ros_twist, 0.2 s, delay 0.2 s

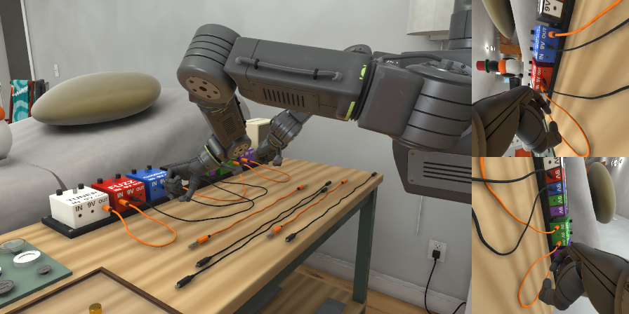R 570 -210 832, 4 -64 -77, 100 6 -1, 7, tips 15 25 91, 15 54 91, 6 37 62, -8 34 55, -18 33 50. L 589 196 831, -2 64 -77, -100 -4 0, 7, tips 14 -25 90, 15 -54 91, 6 -36 63, -8 -34 55, -18 -33 50. Base. Camera 3 725 1135, 59 -77 -25, -80 -60 -1

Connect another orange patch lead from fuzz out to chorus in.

right_twist: {linear: {x: -0.010, y: -0.001, z: 0.006}, angular: {x: 0.00, y: 0.00, z: 0.00}}
right_gripper: {position: 0.007}
right_thumb: {thumb_x: 0.000, thumb_y: 0.000, thumb_z: 0.000}
right_index: {index_x: 0.000, index_y: 0.000, index_z: 0.000}
right_middle: {middle_x: 0.000, middle_y: 0.000, middle_z: 0.000}
right_ring: {ring_x: 0.000, ring_y: 0.000, ring_z: 0.000}
right_little: {little_x: 0.000, little_y: 0.000, little_z: 0.000}
left_twist: {linear: {x: -0.010, y: 0.000, z: 0.006}, angular: {x: 0.00, y: 0.00, z: 0.00}}
left_gripper: {position: 0.007}
left_thumb: {thumb_x: 0.000, thumb_y: 0.000, thumb_z: 0.000}
left_index: {index_x: 0.000, index_y: 0.000, index_z: 0.000}
left_middle: {middle_x: 0.000, middle_y: 0.000, middle_z: 0.000}
left_ring: {ring_x: 0.000, ring_y: 0.000, ring_z: 0.000}
left_little: {little_x: 0.000, little_y: 0.000, little_z: 0.000}
cmd_vel: {linear: {x: -0.205, y: 0.000}, angular: {z: 0.00}}
